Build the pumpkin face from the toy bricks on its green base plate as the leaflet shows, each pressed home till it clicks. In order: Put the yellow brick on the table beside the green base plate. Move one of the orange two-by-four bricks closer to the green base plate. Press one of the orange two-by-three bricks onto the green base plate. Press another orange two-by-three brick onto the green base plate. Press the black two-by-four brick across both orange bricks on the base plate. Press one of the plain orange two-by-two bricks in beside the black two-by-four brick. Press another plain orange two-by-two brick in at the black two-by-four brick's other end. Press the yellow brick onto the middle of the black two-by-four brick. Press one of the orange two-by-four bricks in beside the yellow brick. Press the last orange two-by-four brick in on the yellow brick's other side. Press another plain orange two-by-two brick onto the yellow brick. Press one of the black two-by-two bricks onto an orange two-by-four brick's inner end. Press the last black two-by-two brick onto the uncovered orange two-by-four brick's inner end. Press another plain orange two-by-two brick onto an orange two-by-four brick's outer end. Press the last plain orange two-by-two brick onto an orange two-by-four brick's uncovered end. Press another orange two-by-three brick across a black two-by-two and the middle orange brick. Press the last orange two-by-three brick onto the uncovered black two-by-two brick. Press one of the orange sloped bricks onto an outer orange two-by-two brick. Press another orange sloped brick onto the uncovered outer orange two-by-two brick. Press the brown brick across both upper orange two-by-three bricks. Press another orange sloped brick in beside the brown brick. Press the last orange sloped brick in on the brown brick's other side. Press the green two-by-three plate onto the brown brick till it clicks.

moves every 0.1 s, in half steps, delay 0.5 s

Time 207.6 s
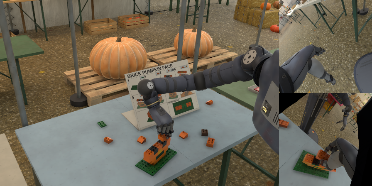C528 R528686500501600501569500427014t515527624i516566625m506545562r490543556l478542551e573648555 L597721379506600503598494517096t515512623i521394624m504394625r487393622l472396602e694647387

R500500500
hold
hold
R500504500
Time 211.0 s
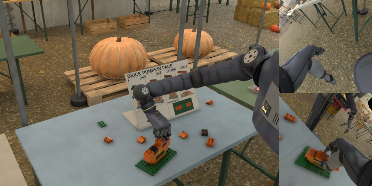C528 R525691502500600499577499436024t515519625i515573626m506544564r490543557l478541552e569644556 L597721379506600503598494517096t515512623i521394624m504394625r487393622l472396602e694648387

Rt500501500r500500502e507526483
Rl501500501e507532479
Rr500499501e507530479
hold
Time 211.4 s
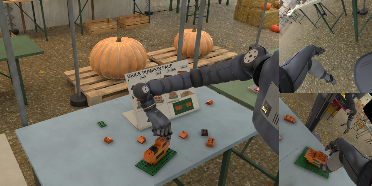C528 R525690502500600499577499436033t515513625i515579626m506543572r490541563l478540557e569644556 L597721379506600503598494517096t515512623i521394624m504394625r487393622l472396602e694648386

Rl500499501
hold
hold
R500496500 L500496500
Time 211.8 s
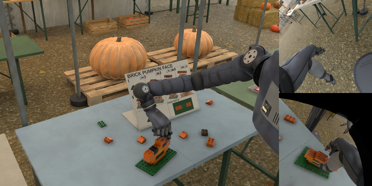C528 R525690502500600499577499436032t515514625i515579626m506544574r490541565l478540559e571650552 L597721379506600503598494517096t515512623i521394624m504394625r487393622l472396602e694648387

R500484500e498486499 L500484500e501484498
R500468500e498468499 L500468500e501468498
R500454500e498456499 L500454500e501456498
R500446500e497454501 L500448500e503454499
R500450500e498456499 L500452500e502456501
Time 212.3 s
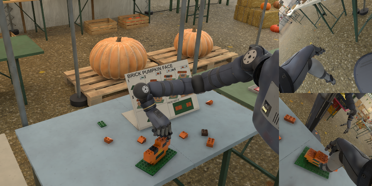C528 R525690502500600499577499436032t515514625i515579626m506544574r490540566l478539560e571651551 L597721379506600503598494517096t515512623i521394624m504394625r487393622l472396602e694647387

R500458500e500458500 L500456500e500456500
R501464498e501458498 L500462500e500458500
R500472500e501462498 L500474500e497464501
hold
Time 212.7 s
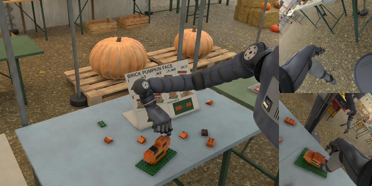C528 R525684502500600499577499436032t515514625i515579626m506544574r490540566l478539560e571645551 L597714379506600503598494517096t515512623i521394624m504394625r487393622l472396602e694642386

L500498500
hold
hold
hold
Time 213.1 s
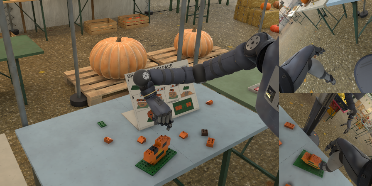C528 R525674502500600499577499436032t515514625i515579626m506544574r490540566l478539560e571636552 L597704379506600503598494517096t515512623i521394624m504394625r487393622l472396602e695632386

R525528509500508500500e525488530
R549552518500518500500e553488548
R558550523500534500500e574490556
R553530520500548500500e582488551
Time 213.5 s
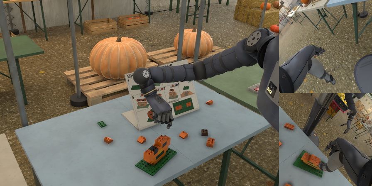C528 R525673502500600499577499436032t515514625i515579626m506544574r490540566l478539560e571633551 L597703379506600503598494517096t515512623i521394624m504394625r487393622l472396602e694630386

R548520518500556500500e586486546
R544518516500558500500e586478544
R540518515500556500500
R537516516500556500500
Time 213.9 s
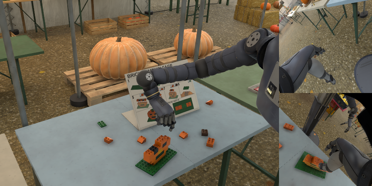C528 R529678504500600500573499431032t515514625i515579626m506544574r490540566l478539560e576632557 L597703378506600503598494517096t515512623i521394624m504394625r487393622l472396602e694630386

R538516514500556500500
R538516514500556500500
R536518513500556500500
R536518513500556500500
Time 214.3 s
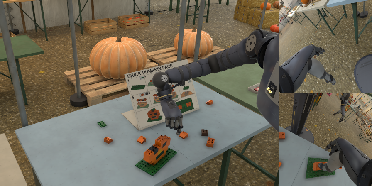C528 R540684508500600500542500409032t515514625i515579626m506544574r490540566l478539560e594629567 L597703379506600503598494517096t515512623i521394624m504394625r487393622l472396602e694630386

R536516513500556500500
R537516512500556500500e562468507
R537516512500556500500e580498492
R537516512500556500500e602526474
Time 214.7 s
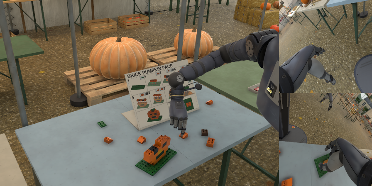C528 R549688511500600500496500400032t515514625i515579626m506544574r490540566l478539560e611615576 L597703379506600503598494517096t515512623i521394624m504394625r487393622l472396602e694630386

R536516513502558501500
R536516513502558501500
R536516513500556500500
R536516513501556498500
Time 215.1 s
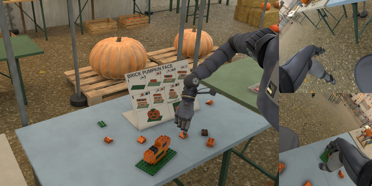C528 R556691514500600500457500410032t515514625i515579626m506544574r490540566l478539560e624609578 L597703379506600503598494517096t515512623i521394624m504394625r487393622l472396602e694630386

R535516515501556498500
R536516513500556500500
R538518514502556501500
R541518514503556499500
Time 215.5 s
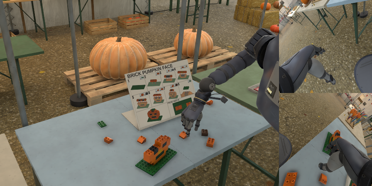C528 R564694517499600500423499436032t515514625i515579626m506544574r490540566l478539560e650619566 L597703379506600503598494517096t515512623i521394624m504394625r487393622l472396602e694630386

R541518514501556498500e557520362
R541518514500556500500e543512362
R543520517500556500500e532506365
R545524518500554500500e521498385 L500500500
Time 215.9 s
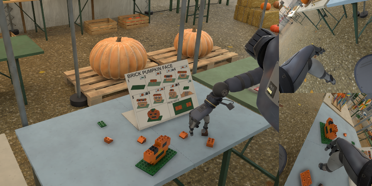C528 R571698520500600499404499472032t515514625i515579626m506544574r490540566l478539560e671628541 L597703379506600503598494517096t515512623i521394624m504394625r487393622l472396602e694630386

R542530515501540498500e513492432
R534532512501524498500e508490470
R518522508e503496490
Re502498497
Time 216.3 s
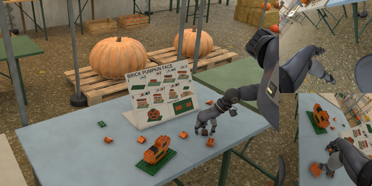C528 R579701523500600500400500508032t515514625i515579626m506544574r490540566l478539560e679630519 L597703379506600503598494517096t515512623i521394624m504394625r487393622l472396602e694630386

R500500500502500501500
hold
hold
R499514497t500504500i500496500e499502518
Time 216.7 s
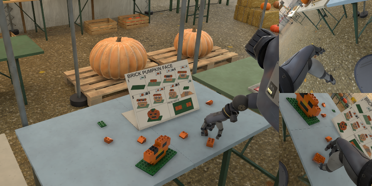C528 R587707526500600500407500537032t515514625i515579626m506544574r490540566l478539560e683629503 L597703378506600503598494517096t515512623i521394624m504394625r487393622l472396602e694630386

R499528497t500505500i500495500e497506526
R501530498t500505500i500495500e494506522
R500524500t500505500i500494500e494506515
R498516499t500505500i500494500
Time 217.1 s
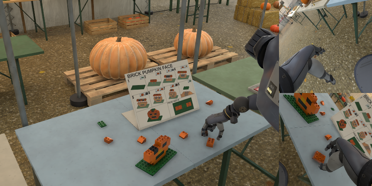C528 R588708527500600500408500539032t515514625i515579626m506544574r490540566l478539560e683629502 L597703379506600503598494517096t515512623i521394624m504394625r487393622l472396602e694630386

R498508499t500505500i500494500
R500502500t500505500i500494500
Rt500505500i500494500
Rt500507498i500493498
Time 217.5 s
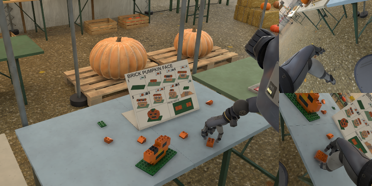C528 R588712526500600500408500538026t515519625i515574626m506544574r490540566l478539560e682630505 L597703379506600503598494517096t515512623i521394624m504394625r487393622l472396602e694630386

Rt502520494i503480493m500500498r500501498l501501498
Rt503533487i505468486m500500497r500500497
R498494499t504536485i506466484m500500497r500500497l501500497
R497472498t504536485i505465484m500500497r500500497l501500497e507488513
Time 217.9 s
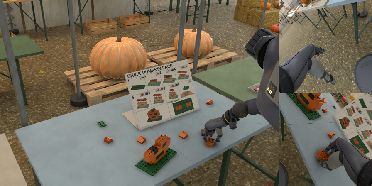C528 R588714526500600500408500538017t515524625i515568626m506544574r490540566l478539560e682630506 L597703379506600503598494517096t515512623i521394624m504394625r487393622l472396602e694630386

R487448495t505535486m500500497r500500497e508486511
R458440481500504500500m500500497r500500497l500500498e491512504
R427442466498508499500m500500497r500500497l500500498e467546514
R402448454498512499500e438574536
R389450449500514500500m500500497r500501497l500501498e409592552
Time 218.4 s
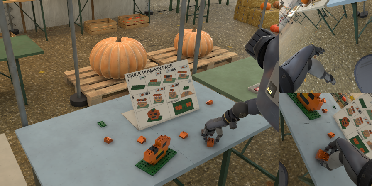C528 R588714526500600500408500538014t514527624i518566626m506544571r490540563l479539557e682630506 L597703379506600503598494517096t515512623i521394624m504394625r487393622l472396602e694630386

R384452449500514500500e380598559
R387454448500514500500m500500497l500501498e355594558
R387454448500516500500e342586528
R387456448501516498500m500501498r499501499l500501499e333572503
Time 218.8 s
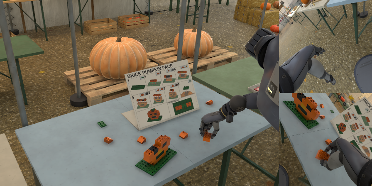C528 R580703522500600500409500541014t514526624i515566625m506544567r490540560l479539554e680633509 L597703379506600503598494517096t515512623i521394624m504394625r487393622l472396602e694630386

R387460448500514500500e333554487
R390470450500512500500e342536483
R402484454500510500500r500502499e368520474
R415496459500508500500e391506485
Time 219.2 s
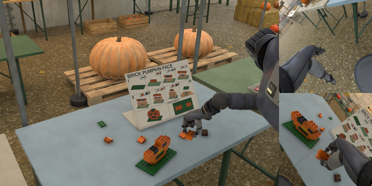C528 R553691510499600500414499552014t515526624i515566625m507544564r490541557l478541552e647657520 L597703379506600503598494517096t515512623i521394624m504394625r487393622l472396602e694630386

R437508469e424498492
R456516480
R478512490
R493504496
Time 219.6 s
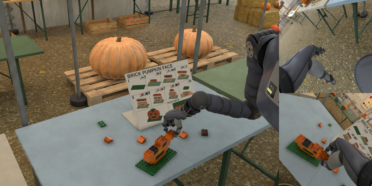C528 R530684499500600501420499560014t515526624i515566625m506545562r490542556l478541551e615666517 L597703379506600503598494517096t515512623i521394624m504394625r487393622l472396602e694630386

hold
hold
R500508500499502502500
R499516502497504501500
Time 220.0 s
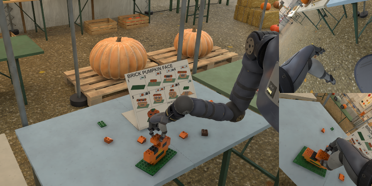C528 R518686493500600501422500562014t515526624i515566625m506545562r490543556l478542551e604665514 L597703379506600503598494517096t515512623i521394624m504394625r487393622l472396602e694630386

R502522501
R502524501500502500500
R502520501
R501514503
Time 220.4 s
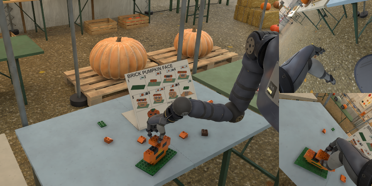C528 R517687493499600500422499563014t515526624i515566625m506545562r490543556l478542551e604666514 L597703379506600503598494517096t515512623i521394624m504394625r487393622l472396602e694630386

R501510503
R500510500
R500516500
R500522500
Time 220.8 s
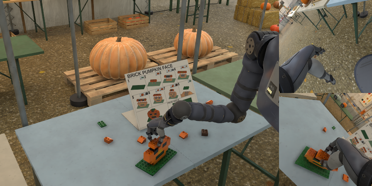C528 R517692493499600500423500564014t515526624i515566625m506545562r490543556l478542551e606666514 L597703379506600503598494517096t515512623i521394624m504394625r487393622l472396602e694630386

R502526501
R500530500
R500526500
R502522501
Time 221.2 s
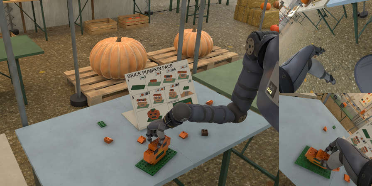C528 R517693493499600500423499564014t514526624i515566625m506545562r490543556l478542551e607666514 L597703379506600503598494517096t515512623i521394624m504394625r487393622l472396602e694630386

R502514501
R502508501
R500506500
hold
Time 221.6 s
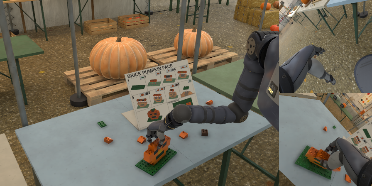C528 R517694493498600500423499564014t514526624i515566625m506545562r490543556l478542551e607666514 L598703378506600503598494517096t515512623i521394624m504394625r487393622l472396602e694630386

hold
R500506500t502519494i503481494
R500504500t500499500i500499500
R500502500t500499500i500501500
